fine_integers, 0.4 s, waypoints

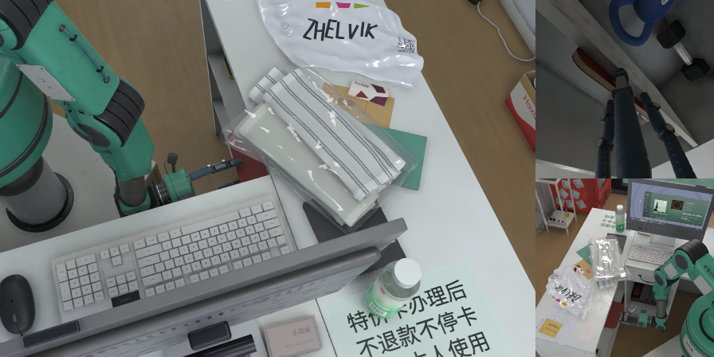R 289 -517 505, 76 -65 0, 0 0 -100, 58. Camera -318 -881 1969, 38 17 -91, 45 -89 2
28885,-51703,50542,-7804,17115,-17104,5771

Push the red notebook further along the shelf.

26787,-49108,51740,-7806,17160,-17089,5708
